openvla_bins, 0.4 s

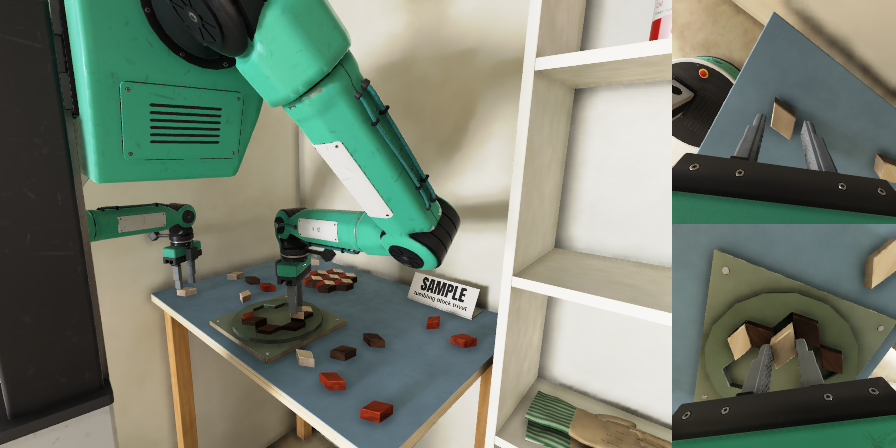R -99 201 906, 0 98 21, -25 20 -95, 28. L -462 178 1126, 0 98 21, 35 -19 92, 42. Camera 452, 0 -98 -21

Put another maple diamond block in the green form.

128 128 128 128 128 128 0 128 128 128 128 128 128 97
